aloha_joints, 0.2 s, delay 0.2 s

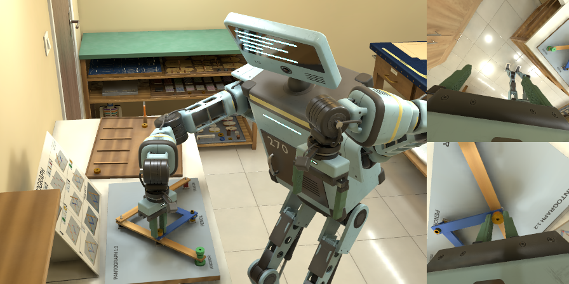R joints 99 11 -75 68 73 -96 -46, 580 -53 70, 0 0 -100, 98 18 0, 23. L joints 1 132 34 85 128 -99 18, 452 418 389, 0 0 -100, 0 -100 0, 110. Torso joints 444. Base. Camera 1245 1063 1067, -54 -70 -47, -79 61 1
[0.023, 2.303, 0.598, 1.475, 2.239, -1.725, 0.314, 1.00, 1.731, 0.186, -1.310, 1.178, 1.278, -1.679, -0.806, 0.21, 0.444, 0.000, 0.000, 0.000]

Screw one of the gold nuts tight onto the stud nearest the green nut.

[0.025, 2.303, 0.598, 1.474, 2.240, -1.727, 0.313, 1.00, 1.696, 0.174, -1.243, 1.178, 1.218, -1.720, 0.018, 0.12, 0.444, 0.000, 0.000, 0.000]
